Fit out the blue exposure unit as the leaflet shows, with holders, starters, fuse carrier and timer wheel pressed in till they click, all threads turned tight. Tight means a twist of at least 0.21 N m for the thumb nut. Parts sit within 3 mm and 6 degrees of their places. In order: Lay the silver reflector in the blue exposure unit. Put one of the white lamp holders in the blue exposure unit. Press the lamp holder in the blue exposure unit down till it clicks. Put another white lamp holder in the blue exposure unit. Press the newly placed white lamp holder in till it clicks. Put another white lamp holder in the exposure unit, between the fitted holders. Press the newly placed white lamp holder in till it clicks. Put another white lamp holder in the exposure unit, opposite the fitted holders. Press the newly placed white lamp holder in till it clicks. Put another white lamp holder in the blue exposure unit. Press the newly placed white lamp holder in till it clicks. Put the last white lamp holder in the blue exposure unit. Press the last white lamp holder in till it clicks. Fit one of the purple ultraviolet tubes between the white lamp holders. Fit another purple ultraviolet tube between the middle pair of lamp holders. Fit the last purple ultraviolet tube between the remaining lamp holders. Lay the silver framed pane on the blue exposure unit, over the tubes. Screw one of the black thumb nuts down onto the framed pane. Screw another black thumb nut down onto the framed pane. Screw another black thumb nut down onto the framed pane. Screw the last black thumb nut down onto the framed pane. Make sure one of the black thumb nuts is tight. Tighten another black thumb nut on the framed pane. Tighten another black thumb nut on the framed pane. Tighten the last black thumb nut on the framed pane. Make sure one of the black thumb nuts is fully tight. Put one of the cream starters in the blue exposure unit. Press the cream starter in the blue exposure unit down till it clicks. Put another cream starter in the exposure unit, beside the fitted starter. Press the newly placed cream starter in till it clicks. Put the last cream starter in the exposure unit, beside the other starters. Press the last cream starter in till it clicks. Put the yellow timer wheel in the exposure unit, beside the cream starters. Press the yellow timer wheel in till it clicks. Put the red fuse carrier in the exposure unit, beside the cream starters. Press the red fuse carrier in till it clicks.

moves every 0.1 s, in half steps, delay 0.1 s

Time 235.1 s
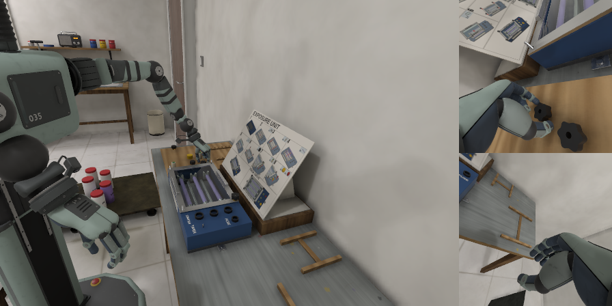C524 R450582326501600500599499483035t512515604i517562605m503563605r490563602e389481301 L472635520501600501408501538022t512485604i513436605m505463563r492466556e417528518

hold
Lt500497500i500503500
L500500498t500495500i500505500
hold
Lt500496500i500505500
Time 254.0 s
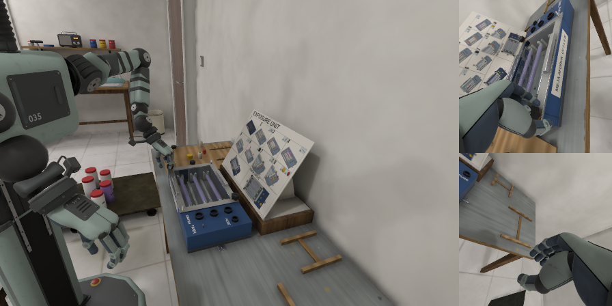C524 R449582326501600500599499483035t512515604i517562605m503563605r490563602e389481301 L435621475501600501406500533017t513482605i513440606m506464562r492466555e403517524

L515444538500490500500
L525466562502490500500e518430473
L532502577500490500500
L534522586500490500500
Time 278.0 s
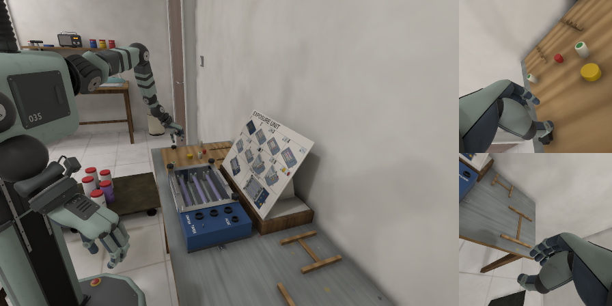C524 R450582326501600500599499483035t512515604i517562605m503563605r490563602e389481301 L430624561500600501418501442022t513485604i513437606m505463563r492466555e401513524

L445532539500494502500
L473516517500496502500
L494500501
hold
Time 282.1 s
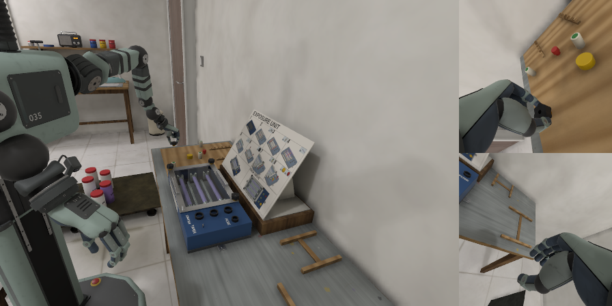C524 R449582326501600500599499483035t512515604i517562605m503563605r490563602e389481301 L427626557500600501418501443011t513478604i513446606m505463554r492465548e400514525

L531476403500514500500
L529478405500514500500
L529478405500512500500
L529478405498512500500
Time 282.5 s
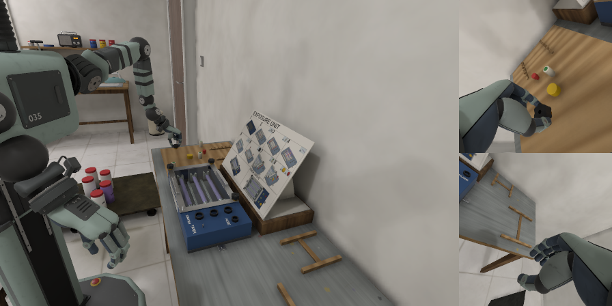C524 R450582326501600500599499483035t512515604i517562605m503563605r490563602e389481301 L434621535500600502412501452011t513478604i513446606m505462552r492464547e404506521

L529476403498512499500e508480490
L531476403500512498500e504484493
L531478404500514500500
L529478405498514500500
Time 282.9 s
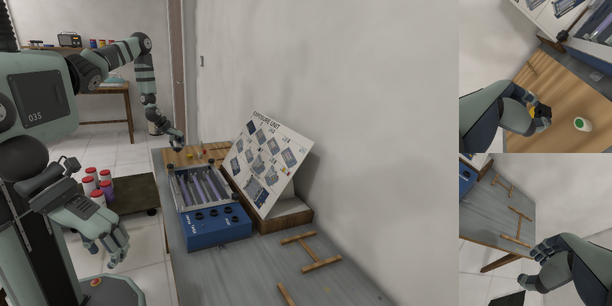C524 R450582326501600500599499483035t512515604i517562605m503563605r490563602e389481301 L442616514501600501408501460011t513478604i513446606m505462552r492464547e407501519

L529478403498512500500
L527480403500512500500e522504489
L526482401500512500500e530514487
L524486400500512500500e555512471
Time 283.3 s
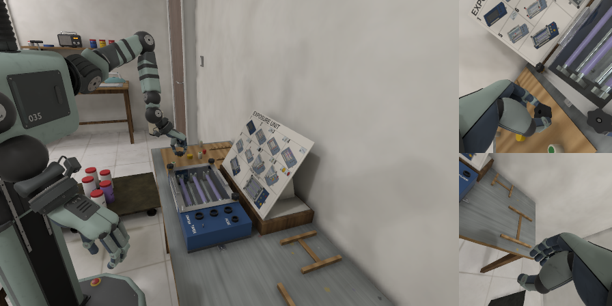C524 R450582326501600500599499483035t512515604i517562605m503563605r490563602e389481301 L449612493501600501405501469011t513478604i513446606m505462552r492464547e411501516

L525490402500512500500
L523494402500512500500
L522494398500512500500
L519496395498512500500
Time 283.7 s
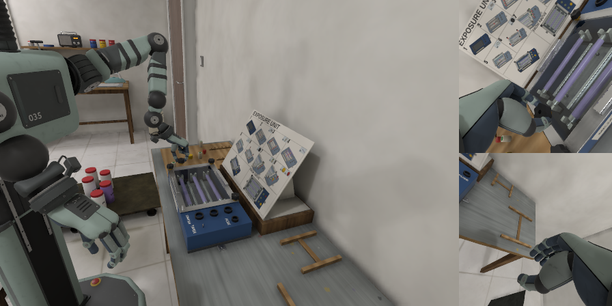C524 R450582326501600500599499483035t512515604i517562605m503563605r490563602e389481301 L454610471501600501402501478011t513478604i513446606m505462552r492464547e428502504

L517498396498512500500
L517498396500512500500e551504367
L517498397500512498500
L518498401500512498500
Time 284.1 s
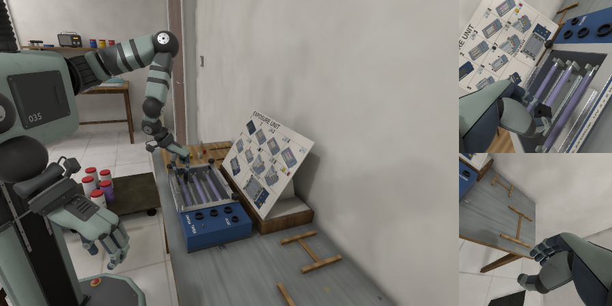C524 R450582326501600501599499483035t512515604i517562605m503563605r490563602e389481301 L459610447501600500401501488011t513478604i513446606m505462552r492464547e444501474

L518498401500512500500
L518498399498512500500
L518498401498512500500
L517502406500512500500
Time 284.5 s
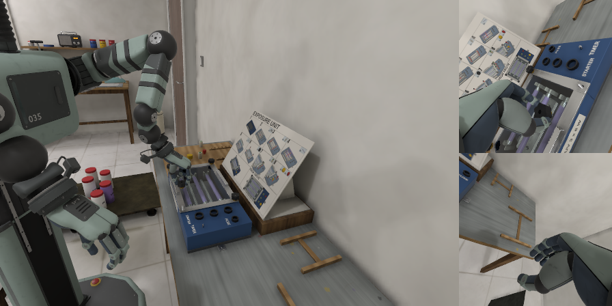C524 R449582326501600501599499483035t512515604i517562605m503563605r490563602e389481301 L464610424501600499400501498011t513478604i513446606m505462552r492464547e446502452

L514510421500510498500
L511516442500508498500e503528467
L505512470
hold
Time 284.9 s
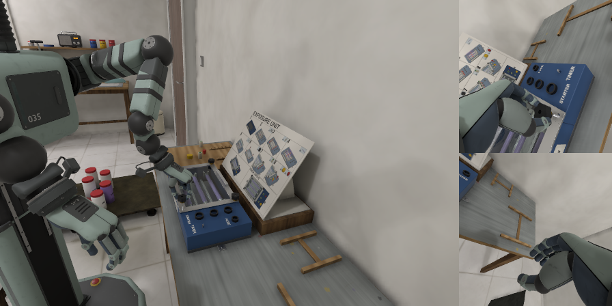C524 R449582326501600501599499483035t512515604i517562605m503563605r490563602e389481301 L467612408502600500400502504011t513478604i513446606m505462552r492464547e446505441

hold
hold
hold
hold
L499500502
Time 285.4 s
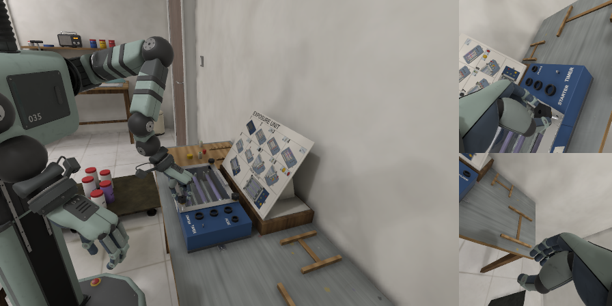C524 R449582326501600501599499483035t512515604i517562605m503563605r490563602e389481301 L467613408502600499400502504011t513478604i513446606m505462552r492464547e446506440

L499500504
Lt503482494i502517494
hold
hold
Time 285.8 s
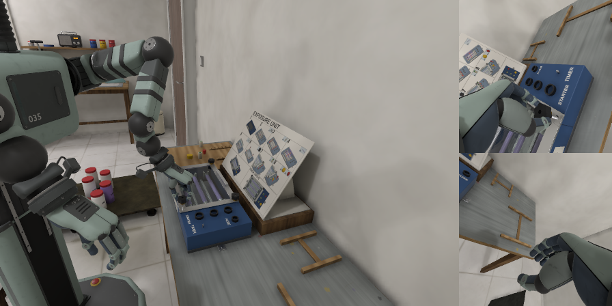C524 R449582326501600501599499483035t512515604i517562605m503563605r490563602e389481301 L467613408502600499400502504011t513477604i513446606m505462552r492464547e446506440

L497504503
L497508503498500500500
L497510503
L499508502
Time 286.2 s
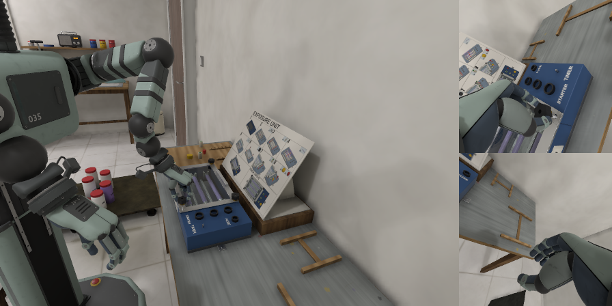C524 R449582326501600501599499483035t512515604i517562605m503563605r490563602e389481301 L467614408501600499400501504011t514477604i513446605m505462552r492464547e446507440

L499508502
L499508502
hold
Lt500483495
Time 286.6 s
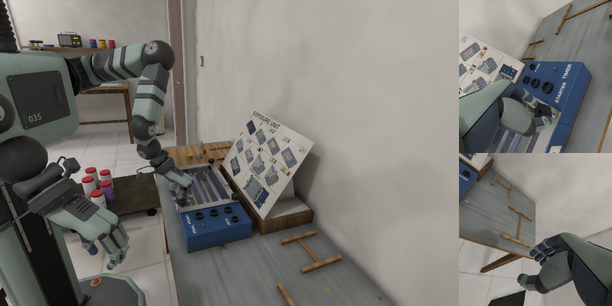C524 R449582326501600501599499483035t512515604i517562605m503563605r490563602e389481301 L467616409501600499400501504011t514477604i513446605m505462552r492464547e447509440

hold
hold
L497506503
L497512503
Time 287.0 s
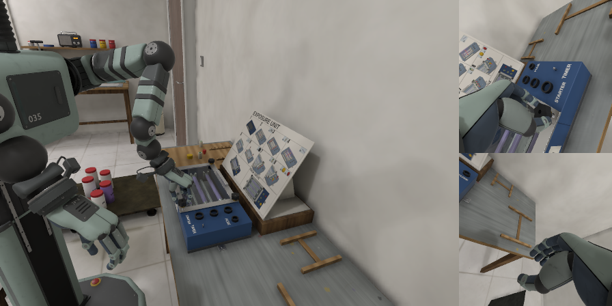C524 R449582326501600501599499483035t512515604i517562605m503563605r490563602e389481301 L467616409501600499400501504011t514477604i513446605m505462552r492464547e447509440

L498512500
L498510500500504500500
L499506502500532502500
L497502503500562502500
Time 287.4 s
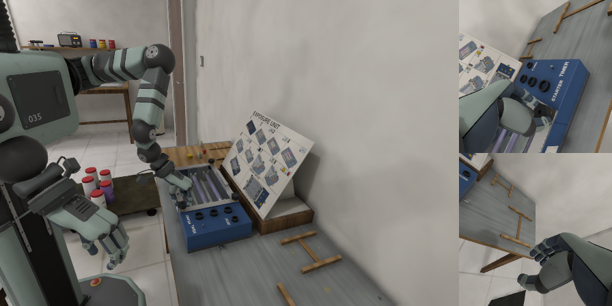C524 R449582326501600501599499483035t512515604i517562605m503563605r490563602e389481301 L467619408501600499400501505011t513477604i513445605m505462552r492464547e447511440

L497502505500574500500
L497502503498580500500
L499500502498584500500
L499500502498564499500
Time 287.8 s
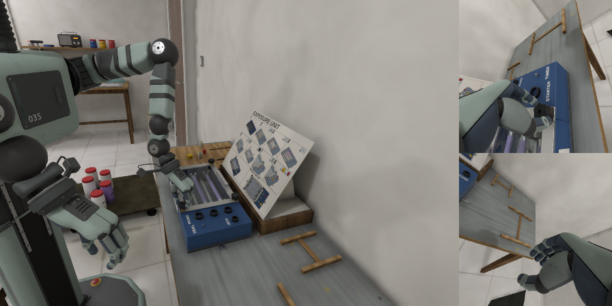C524 R449582326501600501599499483035t512515604i517562605m503563605r490563602e389481301 L467619409501600500416501554011t514477604i513445605m505462552r492464547e448507452

L499500502498528499500
hold
hold
L499498502t499487497i502513496
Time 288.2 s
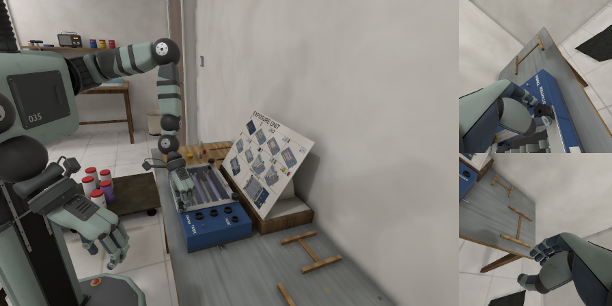C524 R449582326501600501599499483035t512515604i517562605m503563605r490563602e389481301 L467619409501600499434502576011t514477604i513446605m505462552r492464547e448507457

Lt500496499i501504499
L499498502t500501500i500499500
hold
Lt500501500
L497498503502500500500t500501500i500499500
L493500514t500503500i500497500
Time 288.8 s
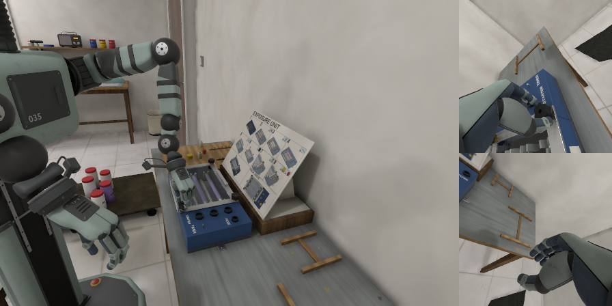C524 R449582326501600501599499483035t512515604i517562605m503563605r490563602e389481301 L467619409501600499434502575014t514479604i512443606m505462552r492464547e448507457

L488500519t500504500i500496500
L474500504500498498500t500502500i500498499
L465502481500496498500t500501500i500502499
L484502467500496500500i501506499
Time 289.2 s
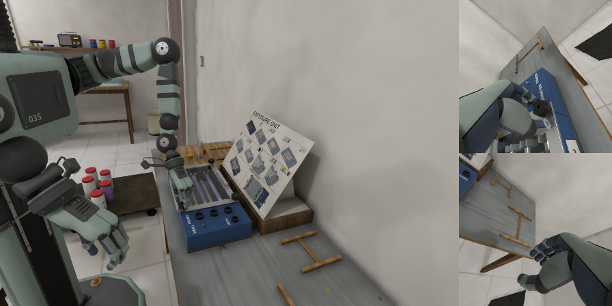C524 R450582326501600501599499483035t512515604i517562605m503563605r490563602e389481301 L465619410502600500434502575021t514482604i512434606m505462552r492464547e448506457

L517500467502496500500i501506499
L543498500500496500500t499500500i500501500m500501504r500501503
L548498538500496500500m500501505r500501504
L520498553500494500500r500501504
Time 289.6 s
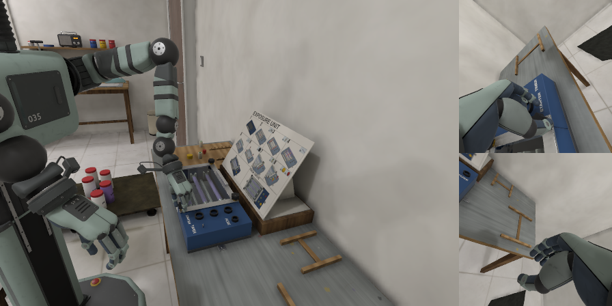C524 R449582325501600501599499483035t512515604i517562605m503563605r490563602e389481301 L467619406502600500432501573019t516483604i513440605m505462553r492464548e448507453

L487498542t493496499m500500505r500501504
L457500500500496500500t497498500r500501503
L448500461500496500500t499499500m500500502r500501503
L473498447500496500500m500500502
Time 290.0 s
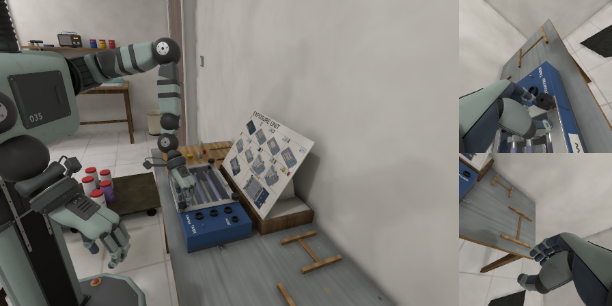C524 R450582326501600500599499483035t512515604i517562605m503563605r490563602e389481301 L466619413502600500429501570020t512482604i511437605m505463559r492466553e448506457

L509500461500496500500i502507500
L540498505500496500500i501503500r500500501
L548500546500496500500m500500502
L521500557500496498500
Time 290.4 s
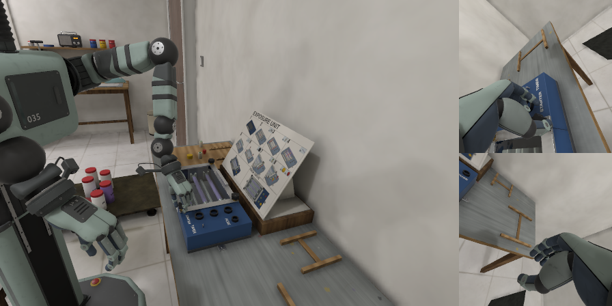C524 R449582325501600501599499483035t512515604i517562605m503563605r490563602e389481301 L467619405501600500427501568018t514482605i513439605m505463561r492466555e448507452

L485500540498496499500t495496500
L454500494500496500500
L451498456500494500500
L477498444500496502500
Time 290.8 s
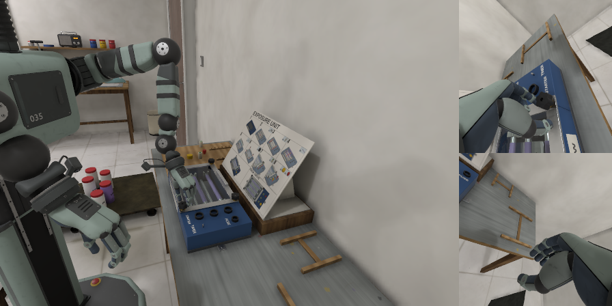C524 R450582327501600500599499483035t512515604i517562605m503563605r490563602e389481301 L466620413503600500424502565019t512482605i512438606m505464562r492466555e448506456

L512498462502496500500
L539498509500496500500
L544500549498496500500
L517500558500496498500
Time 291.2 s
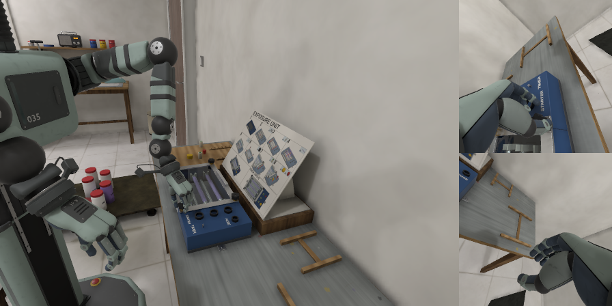C524 R449582325501600501599499483035t512515604i517562605m503563605r490563602e389481301 L467619405502600500422501563018t514482605i513439605m505463562r492466555e448507451

L484500539500496498500t495496499
L457500491500496500500e502504489
L452498452500496500500e501506461
L479498443500496500500e500508457
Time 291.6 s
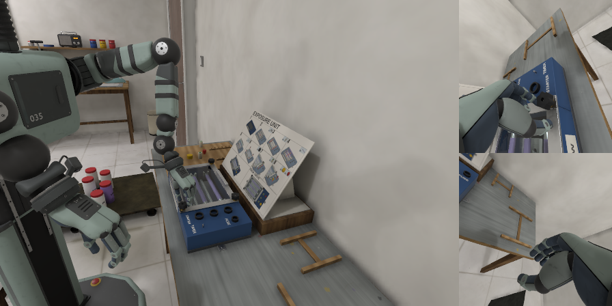C524 R450582327501600500599499483035t512515604i517562605m503563605r490563602e389481301 L466620413502600500420502560018t512482605i512438605m505463562r492466555e448506455

L515498466500496500500t500501500
L540498511500496500500
L543500552500496500500
L514500558500494500500
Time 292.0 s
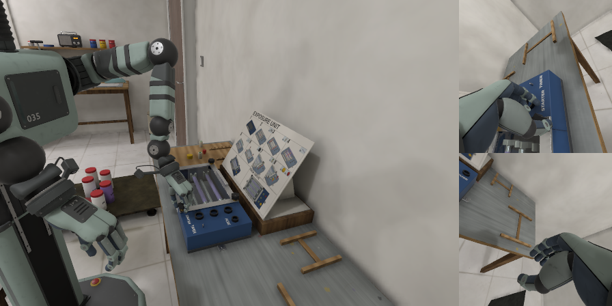C524 R449582325501600501599499483035t512515604i517562605m503563605r490563602e389481300 L467619405502600500418501557018t514482605i513439605m505463562r492466555e448507450

L480500537t495496500
L457500490500496500500
L455498449500496500500t500499500
L483498442500496500500
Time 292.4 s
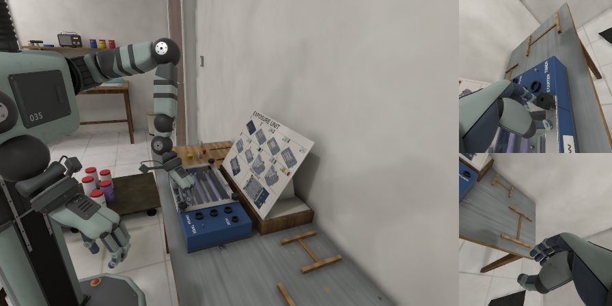C524 R450582327501600500599499483035t512515604i517562605m503563605r490563602e389481301 L466620413502600500416502554019t512482605i512438605m505463562r492466555e448507454

L517498467500496500500
L540498513500496500500
L537500555500496500500
L510498559500496498500
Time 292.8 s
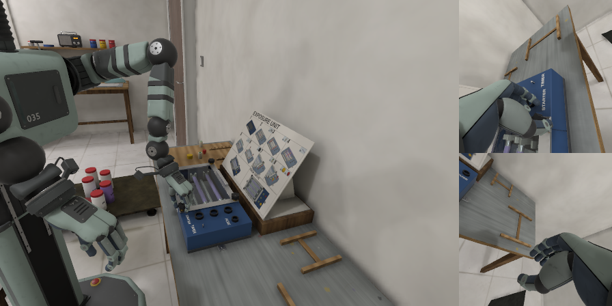C524 R449582325501600501599499483035t512515604i517562605m503563605r490563602e389481301 L467619405501600500414501551018t514482605i513439605m505463562r492466555e448507449

L478498538500496498500t495496499
L458500485500496500500
L461500445500494500500t500499500e499512453
L486500442
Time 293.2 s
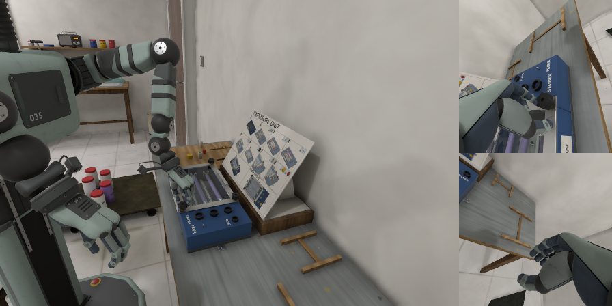C524 R450582327501600500599499483035t512515604i517562605m503563605r490563602e389481301 L466619412502600500412502548018t512482604i512438605m505463562r492466555e448507452

L519498467500496502500
L539498518500496500500
L534500560500496500500
L504500561500496498500t498500500
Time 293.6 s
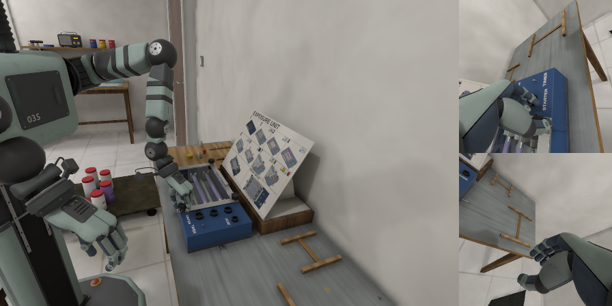C524 R449582325501600501599499483035t512515604i517562605m503563605r490563602e389481301 L468619405501600500411501545018t515482605i513439605m505463562r492466555e448508448

L475500534500494498500t494496499
L459500483t498498500
L464498443500496500500
L492498440500496500500
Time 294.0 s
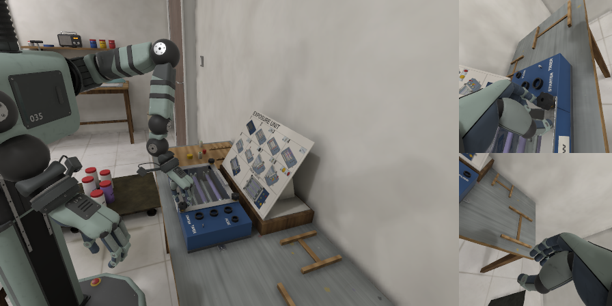C524 R450582327501600500599499483035t512515604i517562605m503563605r490563602e389481301 L465620412502600500409502542019t512482604i512438606m505463562r492466555e448507451

L521498468500496500500
L536498521500496500500t500501500
L531500563500496500500
L502500561500496500500
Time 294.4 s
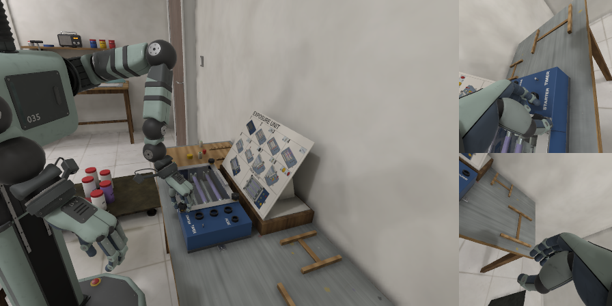C524 R449582325501600501599499483035t512515604i517562605m503563605r490563602e389481301 L468619405502600500408501539018t514482605i513439605m505463562r492466555e448508446

L472500531500494500500t495496499e502502518
L460498478500494500500
L468498440500496498500t500499500
L497498441500496500500
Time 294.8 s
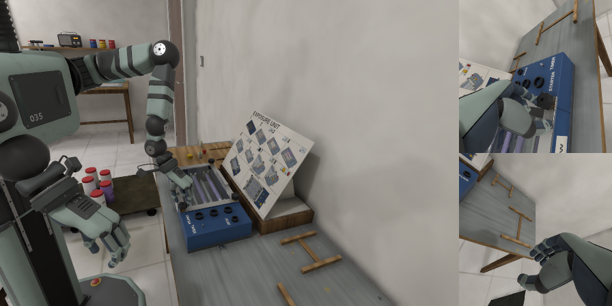C524 R450582327501600500599499483035t512515604i517562605m503563605r490563602e389481301 L465620412502600500406501535019t512482604i512438606m505463562r492466555e448508449

L524498472500496500500
L534498525500496500500
L525500564500496500500
L498500560500496500500
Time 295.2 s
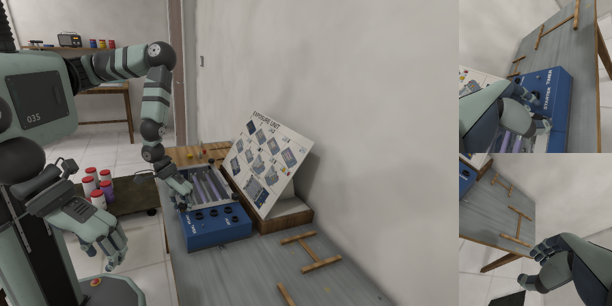C524 R449582325501600501599499483035t512515604i517562605m503563605r490563602e389481301 L468620406501600500405501532019t514482605i513439605m505463562r492466555e448509445

L470500530498496499500t495496499
L462500476500496500500
L471500437500496500500t500499500
L501498440500496500500
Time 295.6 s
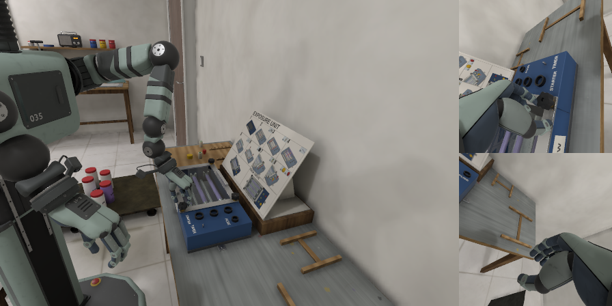C524 R450582327501600500599499483035t512515604i517562605m503563605r490563602e389481301 L465620412502600500404502529018t512482604i512438605m505463562r492466555e448509447

L527498473500496500500
L533498527500494500500
L521500565e507494558
L493500559500496500500
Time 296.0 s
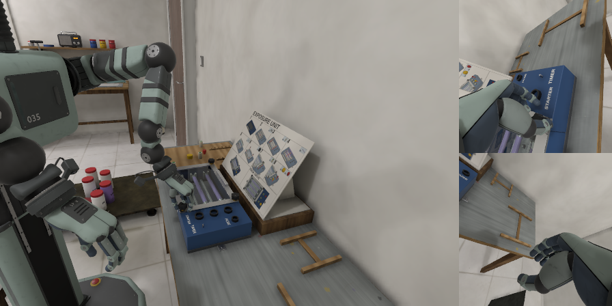C524 R449582325501600501599499483035t512515604i517562605m503563605r490563602e389481301 L468620406501600500403501525018t515482605i513439605m505463562r492466555e448510443

L471498533500496498500t495497499
L471498509
hold
hold
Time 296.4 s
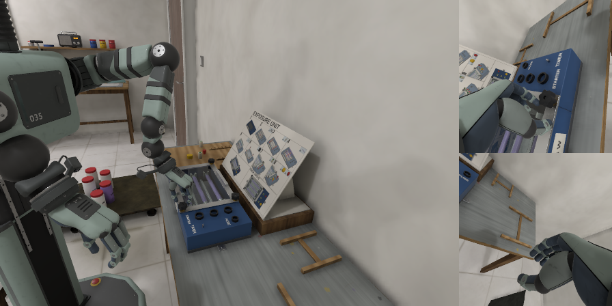C524 R450582326501600500599499483035t512515604i517562605m503563605r490563602e389481301 L465620414502600500403502523018t513482604i513439605m505463562r492466555e448510449

hold
L490500467500496500500
L488500437
L505498441498496500500
